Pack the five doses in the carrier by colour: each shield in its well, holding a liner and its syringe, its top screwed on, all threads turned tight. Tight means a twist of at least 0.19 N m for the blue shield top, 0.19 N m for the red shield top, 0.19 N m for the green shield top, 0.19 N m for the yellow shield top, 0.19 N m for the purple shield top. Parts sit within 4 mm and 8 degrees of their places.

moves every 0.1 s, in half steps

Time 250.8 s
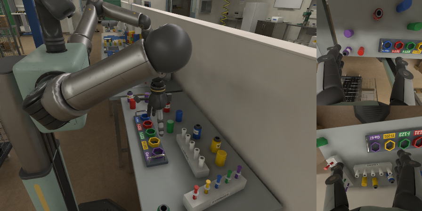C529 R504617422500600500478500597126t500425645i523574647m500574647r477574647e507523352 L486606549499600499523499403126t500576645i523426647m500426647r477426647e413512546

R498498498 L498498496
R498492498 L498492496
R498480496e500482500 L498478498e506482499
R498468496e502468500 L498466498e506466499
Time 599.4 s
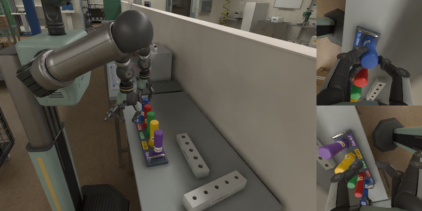C529 R470624437500600500400500501029t500476645i523601631m500523647r477603629e486519374 L483640514500600500592500538036t500528644i523489648m500474646r477486647e456536574

L502498498502606500500e505488492
L502498496502606500500
L502498496500606498500
L500498496500604498500e503490492
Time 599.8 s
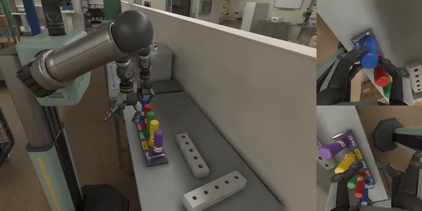C529 R470624437500600500400500501029t500476645i523601631m500523647r477603629e486519374 L483640514499600500592501461036t500528644i523489648m500474646r477486647e456534573

L500498496500606498500
L501498494500606498500
L499498494500606498500
L499498494500606498500e502510500
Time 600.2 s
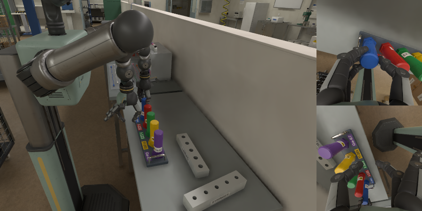C529 R470624437500600500400500501029t500476645i523601631m500523647r477603629e486519374 L483640514500600500537500407036t500528644i523489648m500474646r477486647e457532572

L499498494500606500500
L498498494500606500500
L498498494500606498500
L498498494500604498500
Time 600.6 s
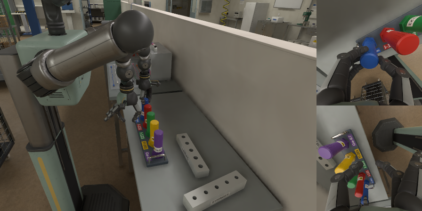C529 R470624437500600500400500501029t500476645i523601631m500523647r477603629e486518374 L483641513500600501461501408036t500528644i523489648m500474646r477486647e457533573

L498498496500598500500e501490494
L498498496500586500500
L498498496500562500500t500472489i500520491m500515496r500516494
L498498496500542500500t500481494i500514494m500510498r500511496
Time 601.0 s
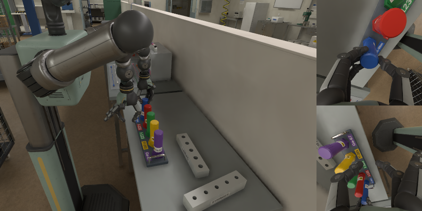C529 R470624437500600500400500501029t500476645i523601631m500523647r477603629e486519374 L483641513500600500418501443036t500528644i523489648m500474646r477485647e457531572

L498496498500522500500t500493499i500505499m500503500r500504499
Lt500501500i500499500m500500499r500500499
Lm500499500r500499500
L498496498500496500500t500500499i500500499
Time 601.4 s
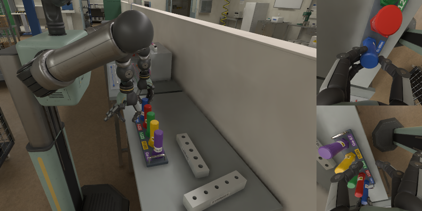C529 R470624437500600500400500501029t500476645i523601631m500523647r477603629e486519374 L483640513500600500415500447041t500530645i523487648m500472646r477484647e457531572

L498496498500486500500t500500499i500500499m500499500r500499500
L498498498500472500500t500502500i500498500m500497500r500497500
L498498500500452500500t500507500i500492499m500494500r500492499
L498498500500434500500t500512500i500485498m500491500r500484498e502502500
